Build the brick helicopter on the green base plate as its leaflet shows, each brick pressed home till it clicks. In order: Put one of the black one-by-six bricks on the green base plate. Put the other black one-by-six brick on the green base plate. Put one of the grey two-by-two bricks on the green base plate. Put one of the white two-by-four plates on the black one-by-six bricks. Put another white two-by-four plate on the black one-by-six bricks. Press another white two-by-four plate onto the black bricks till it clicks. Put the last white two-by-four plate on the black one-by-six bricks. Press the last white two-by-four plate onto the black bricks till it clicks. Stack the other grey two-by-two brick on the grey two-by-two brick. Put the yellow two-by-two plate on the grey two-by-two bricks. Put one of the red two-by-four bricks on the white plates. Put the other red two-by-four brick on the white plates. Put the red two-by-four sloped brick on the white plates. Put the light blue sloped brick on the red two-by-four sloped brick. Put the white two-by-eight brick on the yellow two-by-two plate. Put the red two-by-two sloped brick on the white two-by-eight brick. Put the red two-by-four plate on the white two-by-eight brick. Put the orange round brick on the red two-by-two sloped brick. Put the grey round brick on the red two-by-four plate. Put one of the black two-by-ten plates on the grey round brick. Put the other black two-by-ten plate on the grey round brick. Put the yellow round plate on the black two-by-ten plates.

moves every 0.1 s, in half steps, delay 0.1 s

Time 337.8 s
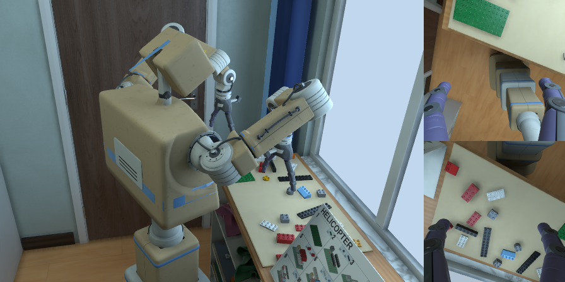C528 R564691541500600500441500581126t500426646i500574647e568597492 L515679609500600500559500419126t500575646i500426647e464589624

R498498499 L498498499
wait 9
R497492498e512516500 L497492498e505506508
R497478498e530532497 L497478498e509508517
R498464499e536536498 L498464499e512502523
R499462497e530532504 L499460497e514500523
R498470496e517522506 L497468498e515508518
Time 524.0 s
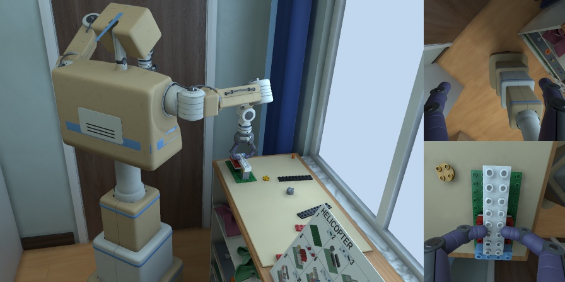C528 R541728636500600501403501475017t500483631i500516631e546629589 L427671679500600500589500454126t500575646i500426647e374591677

R498502497
R498502497
hold
hold
R498506497
R498514497
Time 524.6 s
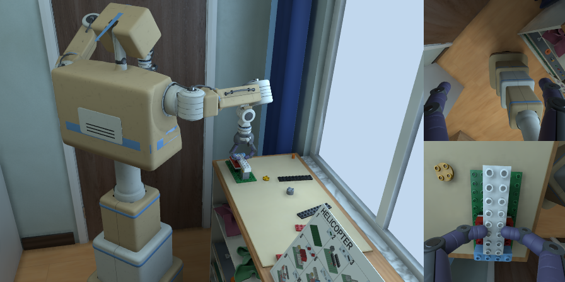C528 R541729636500600501403501475017t500483630i500516631e546629589 L427671679500600500589500454126t500575646i500426647e374591677

R498518497
R498524497
R498528497
R500530496
hold
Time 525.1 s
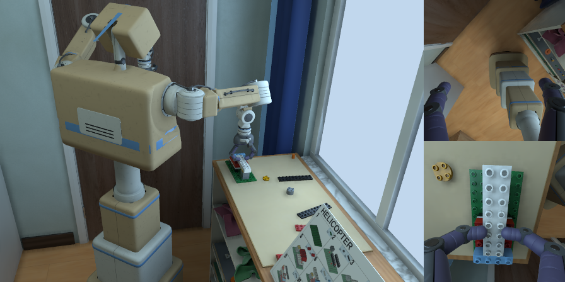C528 R541731636501600501403501475018t500483628i500517628e546631590 L427671679500600500589500454126t500575646i500426647e374591677

R498526497
hold
hold
R498528497
R498532497
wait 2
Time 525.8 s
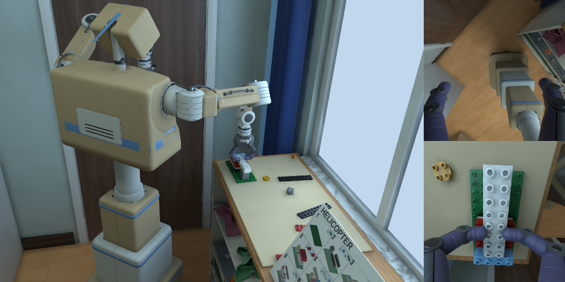C528 R541731636501600501403501475018t500483627i500518627e546631590 L426671679500600500589500454126t500575646i500426647e375592677

hold
R498514497t500505499i500491498
R498498497t500500501i500499500
R498496497t500500499
Rt500500499
Ri500499500
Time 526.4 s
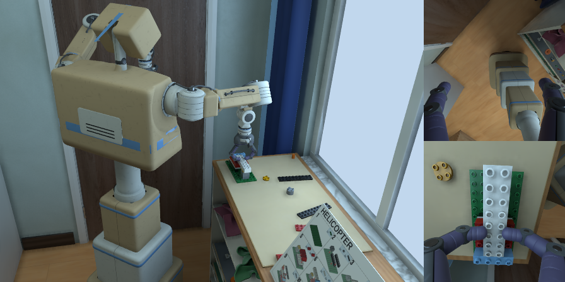C528 R541731636500600501403500475019t500483627i500518627e546631590 L427671679500600500589500454126t500575646i500426647e374591677

R495492496
R496486498
R493480497t500501500
R480484494t500500501
R466490491498500501500t500498502i500501502
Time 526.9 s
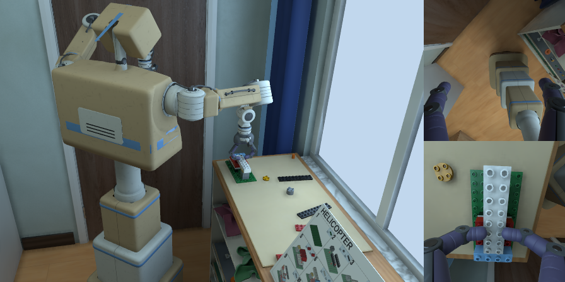C528 R540728635500600501403501476018t500483627i500517627e547629589 L427671679500600500589500454126t500575646i500426647e374591677

R471498492i500502502
R485504495t500498502i500502502
R496508498i500502501
R499510498t500499501
R497520499t500499501i500501501
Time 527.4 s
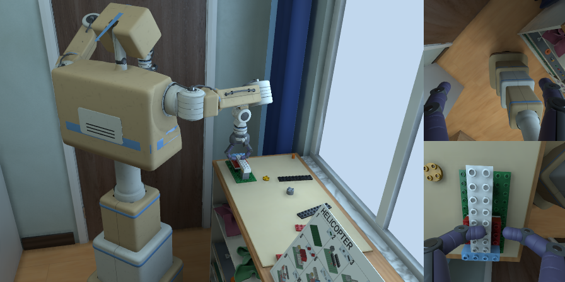C528 R536729634500600500403500475022t500480629i500519630e546630589 L427671679500600500589500454126t500575646i500426647e374591677

R496528498t500498502
R493526497
Rt500496508
R492520495
Rt500495510
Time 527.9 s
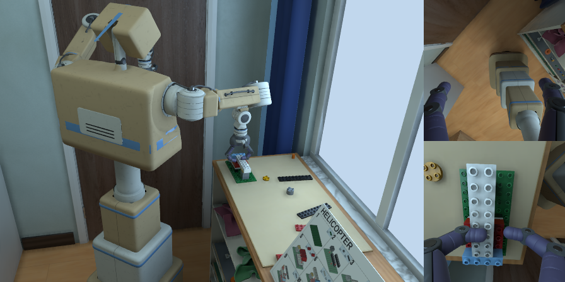C528 R537731635501600501403501476021t500483623i500520630e546632590 L427671679500600500589500454126t500575646i500426647e374591677

R492516495t500494511
R491502496t500493512
R491488496t500492513
R493484497t500491512
R497484495498502501500t500484509i500506500
R501486480498510501500t500481506i500508500
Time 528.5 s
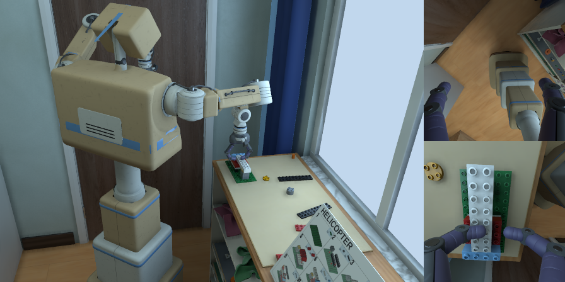C528 R536728635500600501403500476023t500480632i500520630e546630590 L427671679500600500589500454126t500575646i500426647e374591677

R507486462500522500500t500487501e517490475
R515492426500546500500t500493498e532494439
R520500397500566500500t500501496e540504418
R523506381500578500500t500507494
R525508375499584503500t500508495
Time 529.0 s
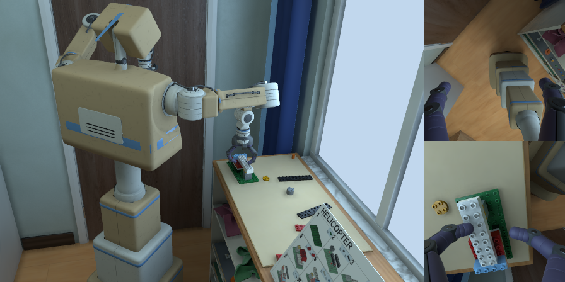C528 R539727621501600500400501507048t500463635i500528631e553629577 L427671679500600500589500454126t500575646i500426647e374591677

R526506377499584503500
R524506378500584500500
R523508376499584498500
R523508376498584501500
R523508373498584501500
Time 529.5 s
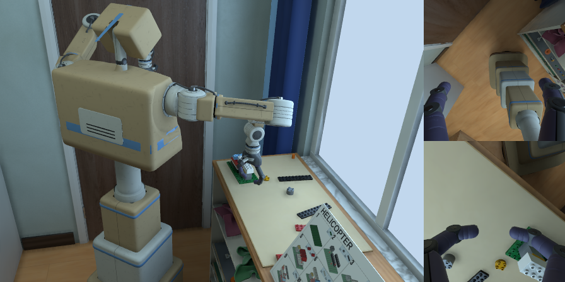C528 R547729588501600500433500575040t500471630i500528631e558631544 L427671679500600500589500454126t500575646i500426647e374591677

R525506375500584500500
R524506378500584500500
R525508375500584500500
R525508375500584500500e443488408
R524506378499584498500e441492419
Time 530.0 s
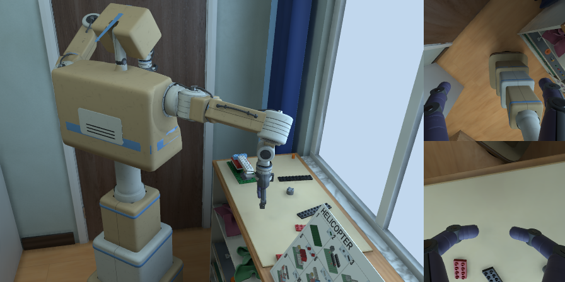C528 R554732555500600500506500600040t500471630i500528631e549628513 L427671679500600500589500454126t500575646i500426647e374592677

R523506376499584498500e441494431
R524506378500582500500e447494446
R525508375500584500500e452500455
R524506382499580498500e459504465
R520506394499570498500e468506476
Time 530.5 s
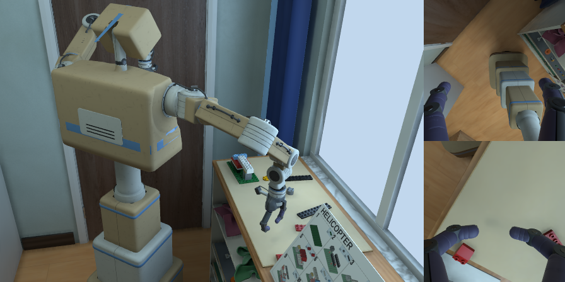C528 R562735522499600500574500567040t500471630i500528631e534627494 L427671679500600500589500454126t500575646i500426647e374592677

R516504407499562498500e475508483
R514504425499552498500
R510506441499540498500
R504508462500524500500
R503508479500514500500
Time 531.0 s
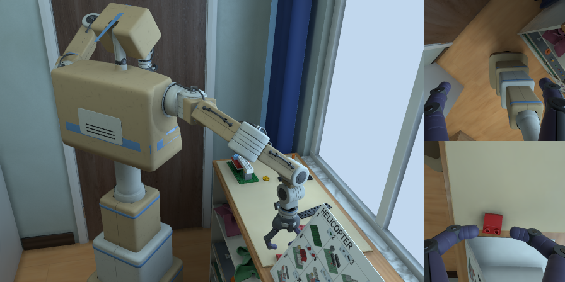C528 R567737498500600500599500517040t500471630i500528631e528630490 L427671679500600500589500454126t500575646i500426647e374592677

R500504493
hold
R497498499499500498500
hold
hold
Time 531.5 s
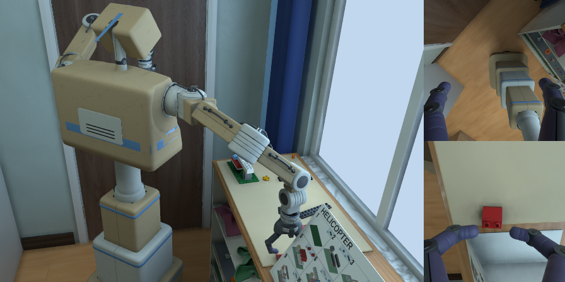C528 R568739497500600500599500513040t500471630i500528631e528630490 L427671679500600500589500454126t500575646i500426647e374592677

R497496499
hold
R492498503
R482504509
R484512508
R497522502
R505526497
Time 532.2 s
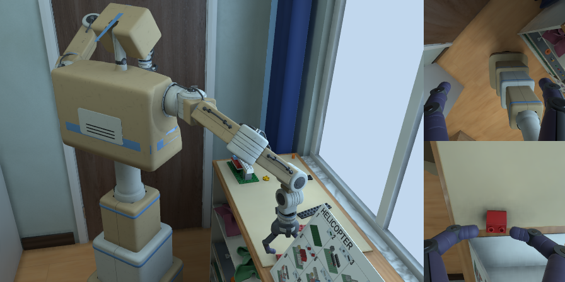C528 R566741498500600500599500513040t500471630i500528631e528632490 L427671679500600500589500454126t500575646i500426647e374592677

R502522496
R501516497
R497510499
hold
R497498499
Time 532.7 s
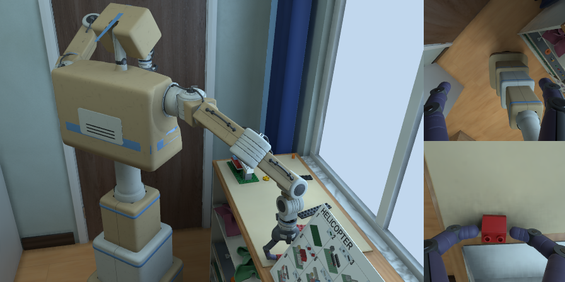C528 R567746498500600500599500513040t500471630i500528631e530635492 L427671679500600500589500454126t500575646i500426647e374592677

R497498499
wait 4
R496496500
hold
hold
hold
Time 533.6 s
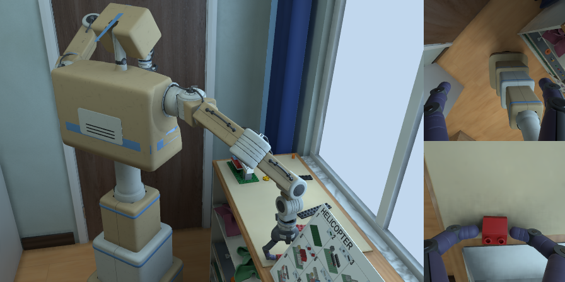C528 R566747498500600500599500513040t500471630i500528631e530635492 L427671679500600500589500454126t500575646i500426647e374592677

Rt500507500i500495500
hold
Ri500495500
Ri500495500
Rt500499499i500496499
Rt500505496i500487494
Rt500512493i500479488
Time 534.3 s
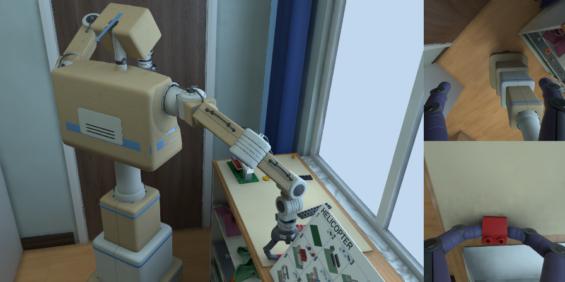C528 R567747498500600500599500513029t500477630i500522631e530635492 L427671679500600500589500454126t500575646i500426647e374592677

Rt500514492i500478487
R497486499t500516493i500478488
R498466501500498500500i500477488
R494452513500480500500
R491450530500452500500
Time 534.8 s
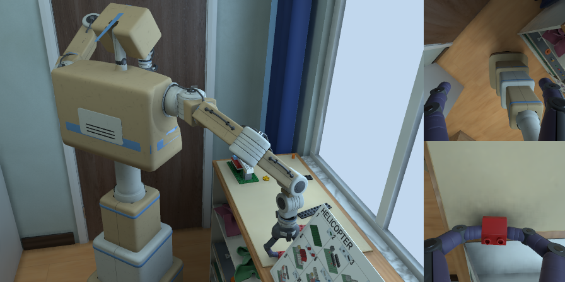C528 R567742498500600500599500515026t500478629i500521630e529633491 L427671679500600500589500454126t500575646i500426647e374592677

R488460548500426500500
R487476558501412502500
R488488562501406502500e524486518
R489492561500406500500e525490520
R488490562500404500500e527490523
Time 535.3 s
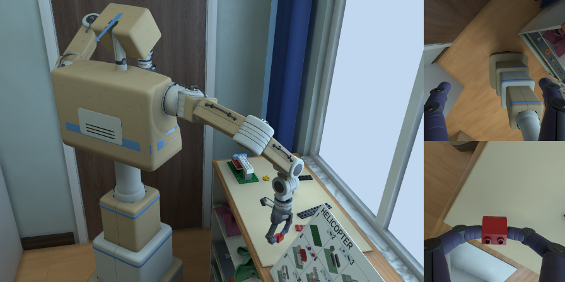C528 R564736512500600500564500577026t500478629i500521630e532625492 L427671679500600500589500454126t500575646i500426647e374592677

R486488564501404502500e527492523
R485490562501406502500e524500523
R487490561500406500500
R488490562500404500500
R486490564500402500500
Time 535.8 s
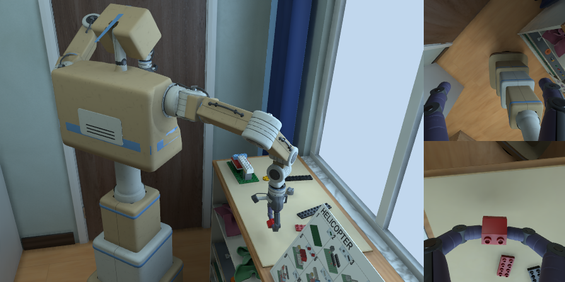C528 R561734529500600500481500598026t500478629i500521630e538623498 L427671679500600500589500454126t500575646i500426647e374592677

R488490562500404500500
R487490561500406500500
R487490561500406500500
R486490564500404500500
R488490562500404500500
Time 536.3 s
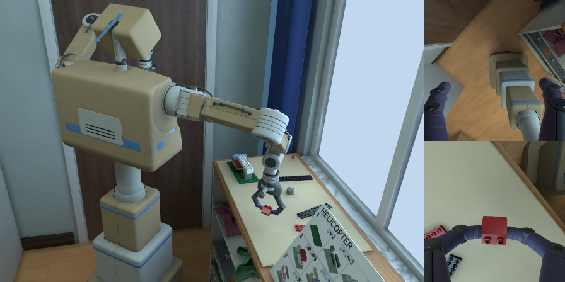C528 R558732546500600500412500547026t500478630i500521630e545624507 L427671679500600500589500454126t500575646i500426647e374592677

R487490561500406500500
R488490562500404500500
R487490561500406500500
R487490561500404500500
R487490561500404500500
